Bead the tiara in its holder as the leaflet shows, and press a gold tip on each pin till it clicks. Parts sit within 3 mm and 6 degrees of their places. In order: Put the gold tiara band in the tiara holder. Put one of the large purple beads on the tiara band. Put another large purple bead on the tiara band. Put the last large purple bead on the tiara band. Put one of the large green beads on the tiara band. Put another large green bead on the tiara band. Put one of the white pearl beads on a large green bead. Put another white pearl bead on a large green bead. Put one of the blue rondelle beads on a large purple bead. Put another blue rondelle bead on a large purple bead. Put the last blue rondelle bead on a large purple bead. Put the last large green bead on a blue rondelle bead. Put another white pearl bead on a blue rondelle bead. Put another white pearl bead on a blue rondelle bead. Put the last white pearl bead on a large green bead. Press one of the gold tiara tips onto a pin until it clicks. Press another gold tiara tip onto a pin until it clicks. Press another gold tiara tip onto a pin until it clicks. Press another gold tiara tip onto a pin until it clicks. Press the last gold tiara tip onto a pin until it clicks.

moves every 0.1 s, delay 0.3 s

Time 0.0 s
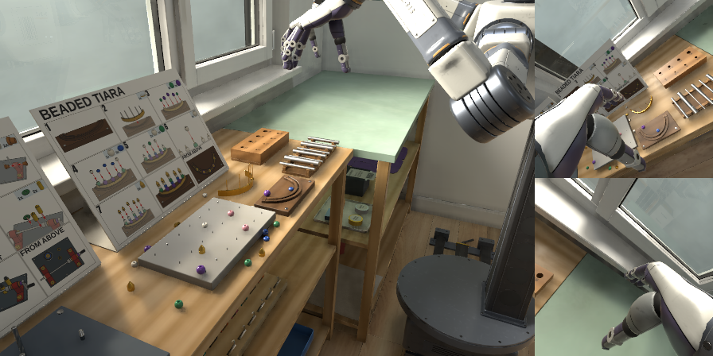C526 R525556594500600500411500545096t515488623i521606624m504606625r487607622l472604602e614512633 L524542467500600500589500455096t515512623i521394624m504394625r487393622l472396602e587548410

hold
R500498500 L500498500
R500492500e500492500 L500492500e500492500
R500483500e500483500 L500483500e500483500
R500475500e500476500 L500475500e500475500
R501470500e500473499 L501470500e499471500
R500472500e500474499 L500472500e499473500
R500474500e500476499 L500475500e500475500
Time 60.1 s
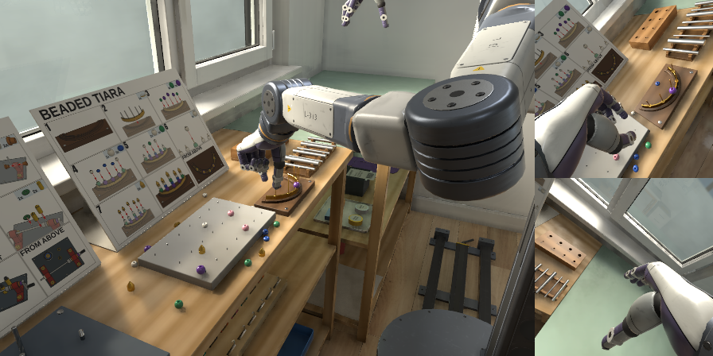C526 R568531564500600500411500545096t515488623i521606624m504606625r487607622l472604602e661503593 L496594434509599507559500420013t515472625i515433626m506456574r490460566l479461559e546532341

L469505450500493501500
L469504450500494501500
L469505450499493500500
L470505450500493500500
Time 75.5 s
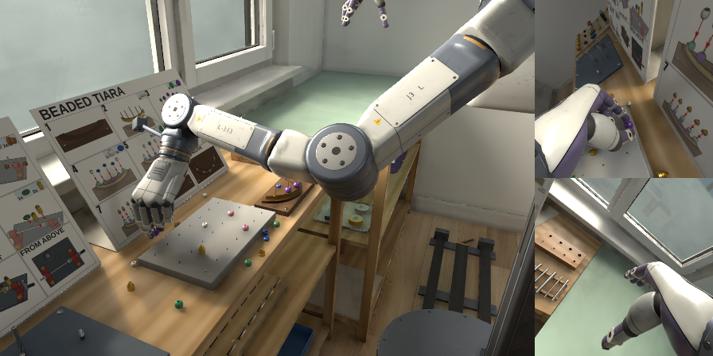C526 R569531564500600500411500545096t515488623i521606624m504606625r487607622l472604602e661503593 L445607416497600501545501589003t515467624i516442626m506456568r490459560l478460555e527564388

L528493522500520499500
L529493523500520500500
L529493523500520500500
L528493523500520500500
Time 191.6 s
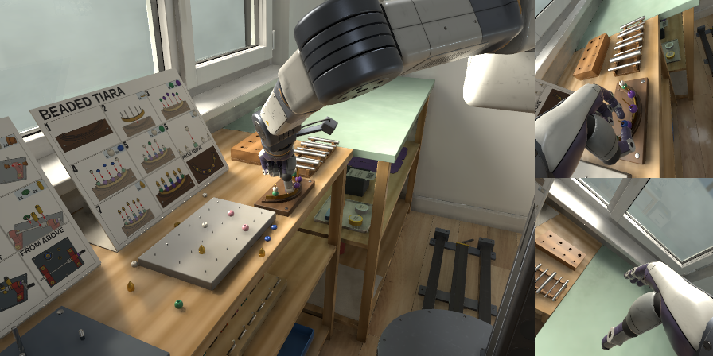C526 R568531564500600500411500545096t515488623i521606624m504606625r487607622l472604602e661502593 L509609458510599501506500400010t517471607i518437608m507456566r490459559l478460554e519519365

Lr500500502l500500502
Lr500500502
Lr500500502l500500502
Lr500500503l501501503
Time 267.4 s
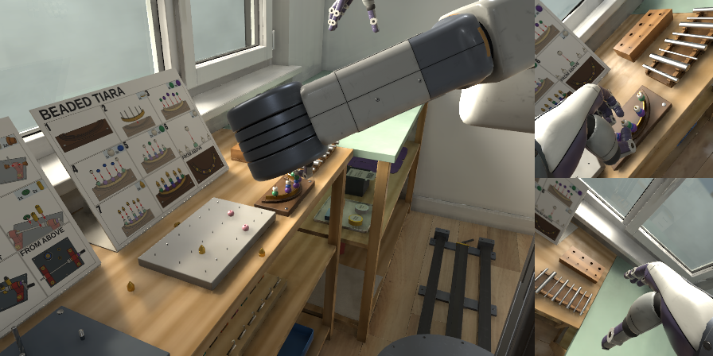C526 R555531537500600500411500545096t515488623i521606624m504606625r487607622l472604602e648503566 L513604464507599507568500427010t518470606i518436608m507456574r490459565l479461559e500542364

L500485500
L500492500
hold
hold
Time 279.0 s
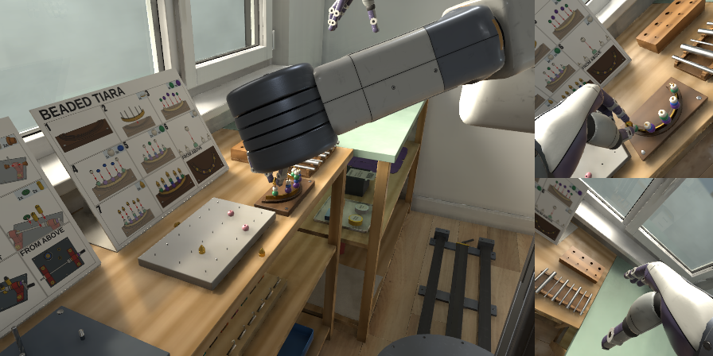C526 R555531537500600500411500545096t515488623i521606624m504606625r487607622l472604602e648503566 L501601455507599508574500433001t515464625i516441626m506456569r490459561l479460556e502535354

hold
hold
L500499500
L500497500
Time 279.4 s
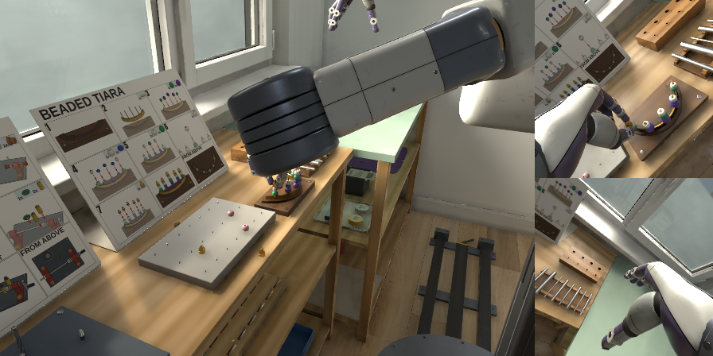C526 R555531537500600500411500545096t515488623i521606624m504606625r487607622l472604602e648503566 L501603455507599508574500433001t515464625i516441625m506456569r490459561l479460555e502536354

hold
hold
hold
hold
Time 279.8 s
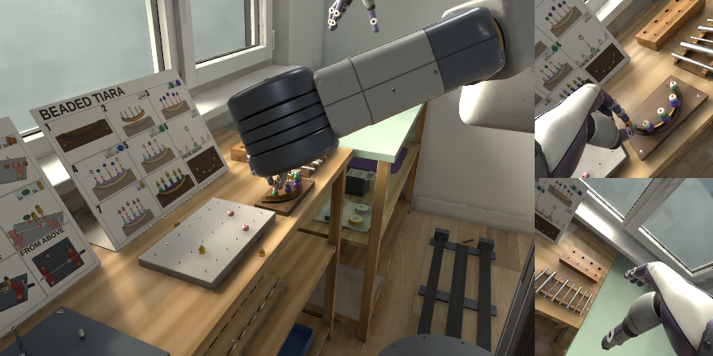C526 R555531537500600500411500545096t515488623i521606624m504606625r487607622l472604602e648503566 L501603455507599508574500433001t515465625i516441625m506456569r490459561l479460555e502536354

L500501500t500497499i500502500m500500499
Lt500499500i500501500
Lt500501500i500499500m500500501
Lt500503500i500497500m500500501
Lt500504500i500496500
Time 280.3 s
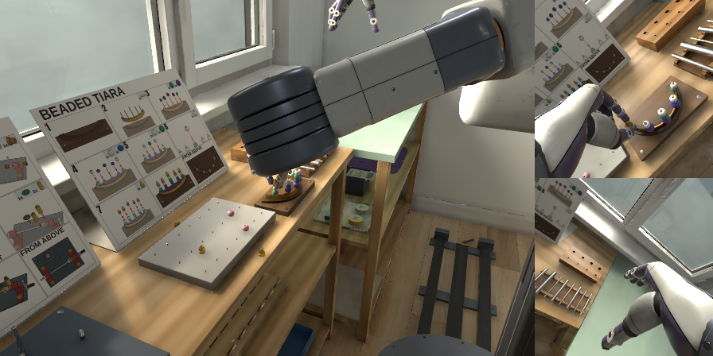C526 R555531537500600500411500545096t515488623i521606624m504606625r487607622l472604602e648503566 L501603455507599508574500433001t515465625i516441625m506456569r490459561l479460555e502536354

hold
Lt500504500m500500502r500500502l500500502
Lt500502500i499499500
Lm500500502
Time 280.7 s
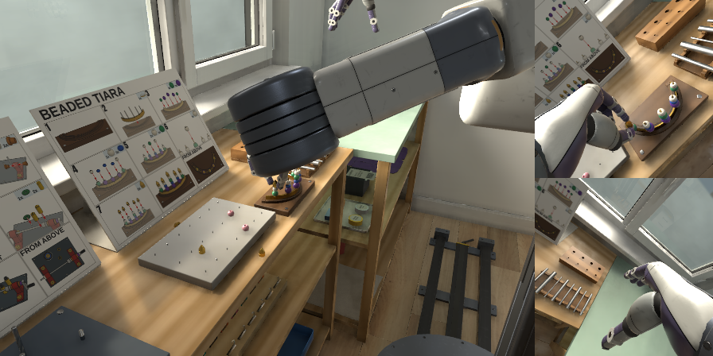C526 R555531537500600500411500545096t515488623i521606624m504606625r487607622l472604602e648503566 L501603455507599508574500433005t515467625i516439625m506456570r490459561l479460555e502536354

Li499499500m500500502r500500502l500500502
hold
Lm500500502r500500502
Lr500500502
Ll500501501
Lr500501501
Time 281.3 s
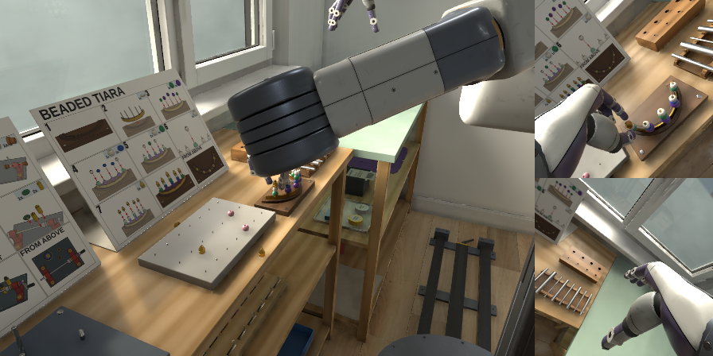C526 R555531537500600500411500545096t515488623i521606624m504606625r487607622l472604602e648503566 L501603455507599508574500433010t515471625i515436625m507456574r490459565l478460558e502536354

hold
L500496500m500501501
L500489500l501500500
L495483494
L489480484500501500500
L480483471500503500500
L473491461500504500500e516478460
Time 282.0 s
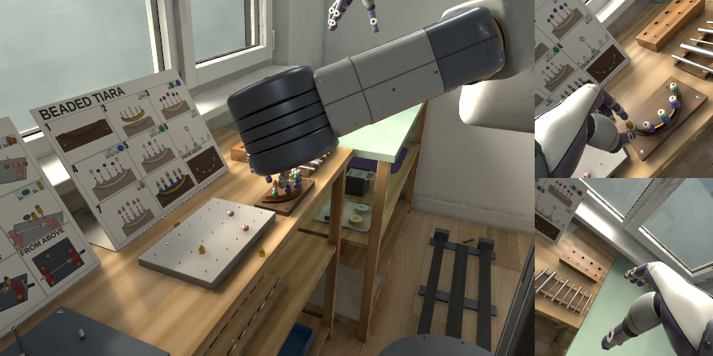C526 R555531537500600500411500545096t515488623i521606624m504606625r487607622l472604602e648503566 L501601455507599508574500433009t515471625i515436625m507457574r490460566l478461559e502535354

L468499454500505500500e520477458
L466503452500505500500
L466504452500505500500
L466504452500505500500
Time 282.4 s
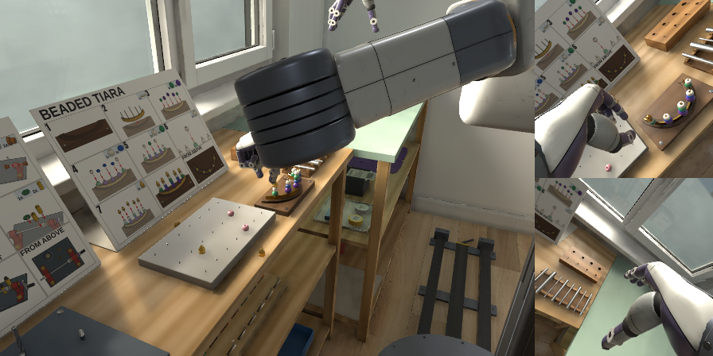C526 R555531537500600500411500545096t515488623i521606624m504606625r487607622l472604602e648503566 L495595445507599507572500431009t515471625i515436625m507457575r490460566l479461559e505528343

L466504451500505500500
L466504452500505500500
L469507456500504500500
L473513462500504500500
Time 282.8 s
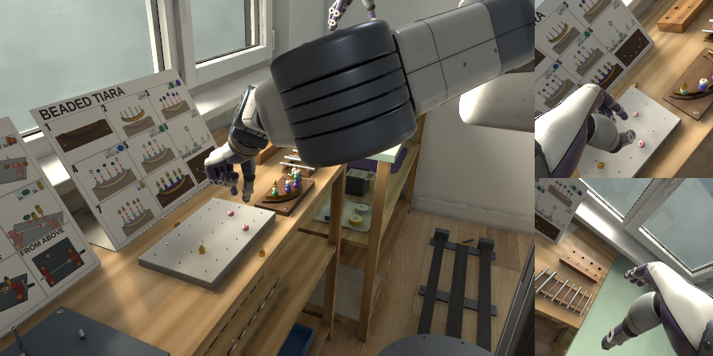C526 R555531537500600500411500545096t515488623i521606624m504606625r487607622l472604602e648503566 L482597427508599507568500426009t515471625i515436625m507457575r490460566l479461559e514522329

L481517472500503500500
L489518484
L496515494
L499508499
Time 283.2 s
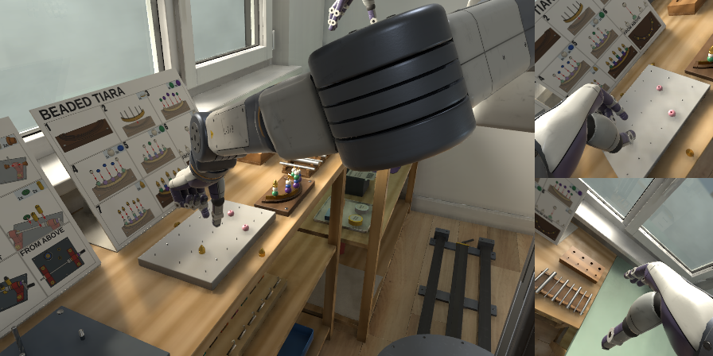C526 R555531537500600500411500545096t515488623i521606624m504606625r487607622l472604602e648503566 L469600408508599507563500422009t515471625i515436625m507457575r490460566l479461559e520520322

hold
hold
L500504500
L500508499
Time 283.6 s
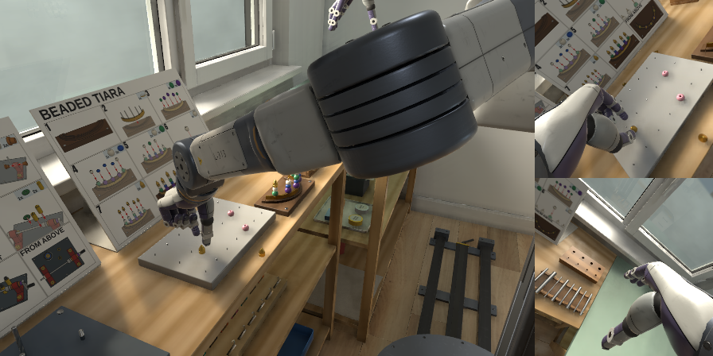C526 R555531537500600500411500545096t515488623i521606624m504606625r487607622l472604602e648503566 L467605406508599507562500422009t515471625i515436625m507457575r490460566l479461559e519521322

L500512499
L499512499
L499512500
L500510500
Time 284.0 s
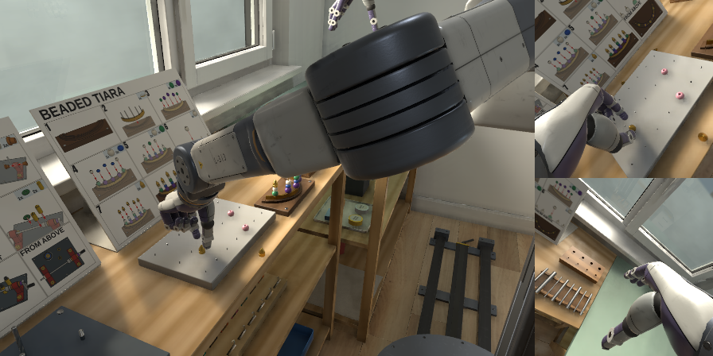C526 R555531537500600500411500545096t515488623i521606624m504606625r487607622l472604602e648503566 L467607405508599506562500422009t515471625i515436625m507457575r490460566l479461559e519521323

L500507500
hold
hold
Lt500493500i501505500
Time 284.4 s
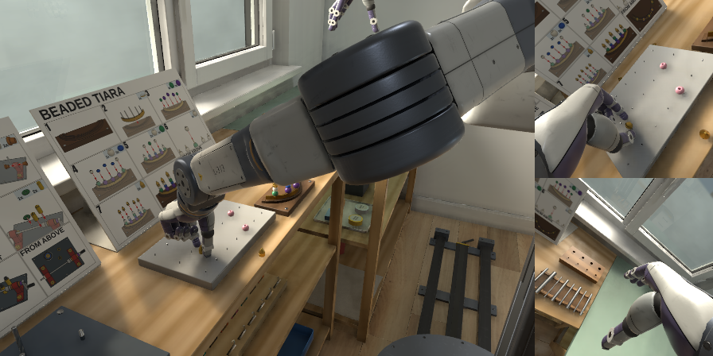C526 R555531537500600500411500545096t515488623i521606624m504606625r487607622l472604602e648503566 L467611405508599506562500422009t515471625i515436625m507457575r490460566l479461559e518523324

hold
Li501505500
Lt500493499i500505500
Lt500493499i500505500
Lt500495499i500503499m500500499r500500499
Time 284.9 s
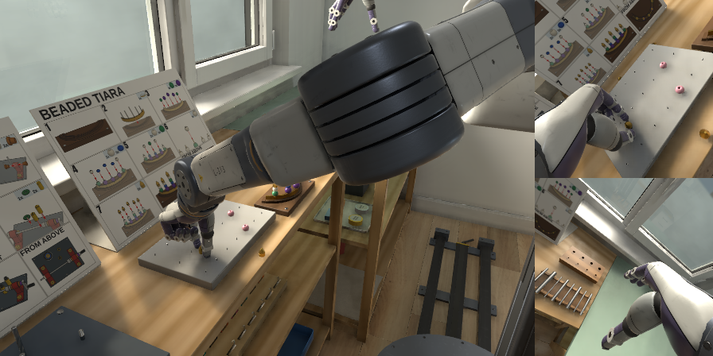C526 R555531537500600500411500545096t515488623i521606624m504606625r487607622l472604602e648503566 L467611405508599506562500422003t515466625i516440626m507457575r490460566l479461559e518523324

Lt500496498m500500497r500500498l500500498
hold
Lm500500497r500499498
hold
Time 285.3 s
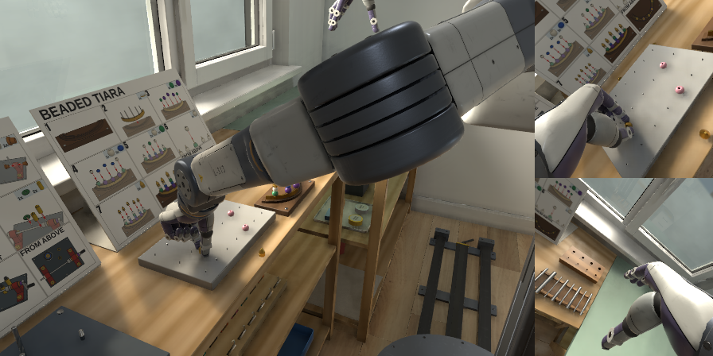C526 R555531537500600500411500545096t515488623i521606624m504606625r487607622l472604602e648503566 L467611405508599506562500422000t515464625i516441626m507457574r490460565l479461559e518523324

hold
L500498500
L500495500m500500499r500500499l500499499
L500493500
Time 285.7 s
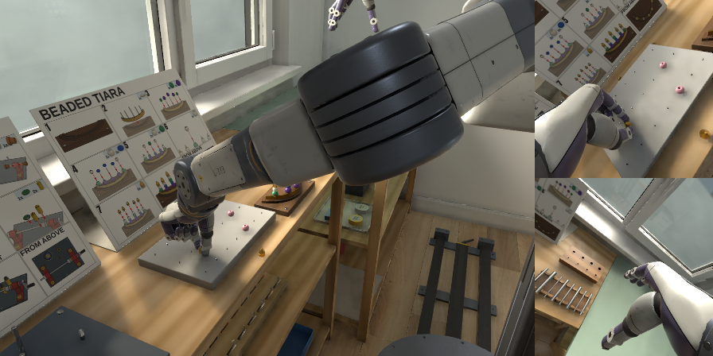C526 R555531537500600500411500545096t515488623i521606624m504606625r487607622l472604602e648503566 L467611405508599507562500422000t515464624i516441626m507457571r490459563l479461557e518523324

L500493500
hold
hold
hold
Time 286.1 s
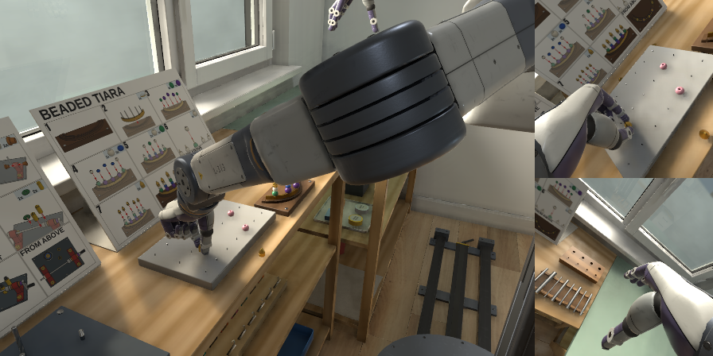C526 R555531537500600500411500545096t515488623i521606624m504606625r487607622l472604602e648503566 L467610405508599506562500422001t515464624i516441626m507457570r490459562l479460556e519522323

L500493500e500494499
L501486501
L504480506
L509481511
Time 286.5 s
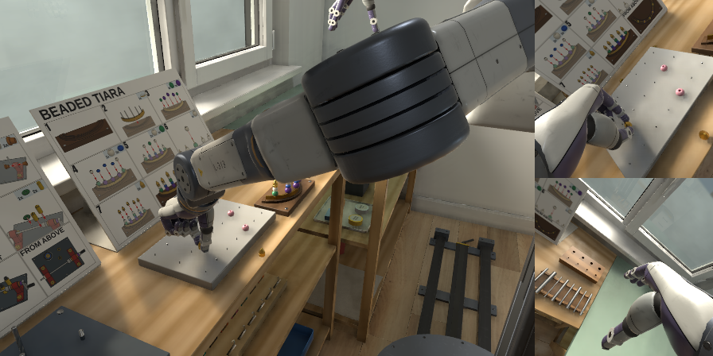C526 R555531537500600500411500545096t515488623i521606624m504606625r487607622l472604602e648503566 L467609405508599506562500422001t515464624i516441626m507457570r491459562l479460556e519522323

L514483518500499500500
L519487524500498500500
L526489533500497500500
L531490539500496500500
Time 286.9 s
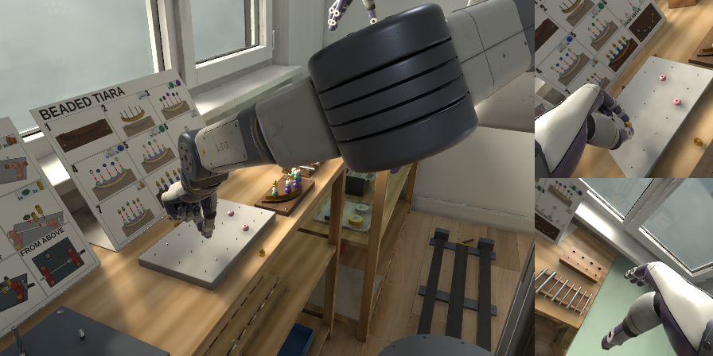C526 R555531537500600500411500545096t515488623i521606624m504606625r487607622l472604602e648503566 L469602408508599506562500422001t515464624i516441626m507457570r491459562l479460556e519520322

L535491543500496500500
L536491544500495500500
L536492544500496500500e480509525
L535491543500496500500e478509531
